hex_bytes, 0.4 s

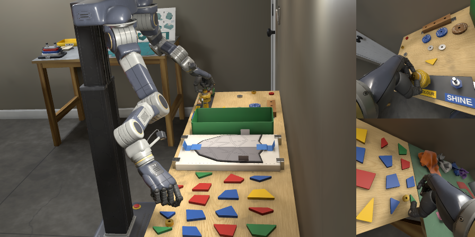R -92 702 1068, 0 100 0, 73 0 -69, 24, tips 16 20 106, 17 74 108, 6 44 74, -10 40 66, -22 39 60. L 76 684 2000, 0 100 0, -93 0 -37, 12, tips 17 -28 106, 17 -65 108, 6 -43 74, -10 -40 66, -21 -39 59. Base. Camera 775, -3 38 93, 100 8 0

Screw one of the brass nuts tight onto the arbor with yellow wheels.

800800800800800800BF78008008008008008008008008008008008008008008008057BE80C800800800FFF81C7247998298CF78B8018007C88028017D08068007D9800800800
